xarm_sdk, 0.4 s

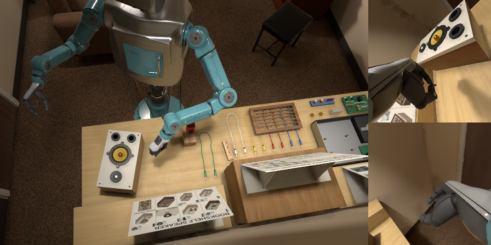R 498 -390 1127, 55 54 -64, 70 -71 0, 20, tips 15 22 124, 16 71 125, 6 43 74. L 494 200 997, 15 21 -97, -79 61 0, 0, tips 17 -34 107, 19 -53 108, 7 -44 67. Base. Camera 805 370 2238, -38 -7 -92, -28 96 4
right.set_servo_cartesian([497.9, -390.4, 1127.4, 179.6, -50.0, 45.0])
right.set_gripper_position(175)
right.move_thumb(15.1, 22.3, 123.9)
right.move_index(15.6, 71.0, 124.8)
right.move_middle(6.1, 43.0, 74.2)
left.set_servo_cartesian([493.9, 199.5, 996.8, 179.7, 14.9, -127.5])
left.set_gripper_position(0)
left.move_thumb(17.3, -34.3, 107.2)
left.move_index(19.0, -52.6, 107.7)
left.move_middle(6.6, -43.9, 66.9)
base.move(0.0, 0.0, 0.0)

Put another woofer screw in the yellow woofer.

right.set_servo_cartesian([497.8, -390.9, 1127.2, 179.6, -50.1, 45.0])
right.set_gripper_position(176)
right.move_thumb(15.0, 22.3, 123.9)
right.move_index(15.5, 70.8, 124.8)
right.move_middle(6.1, 43.2, 74.5)
left.set_servo_cartesian([532.3, 108.0, 997.2, 180.0, 15.3, -125.7])
left.move_thumb(17.4, -37.1, 106.0)
left.move_index(20.0, -49.6, 106.7)
left.move_middle(6.5, -44.0, 67.2)
base.move(0.0, 0.1, 0.0)
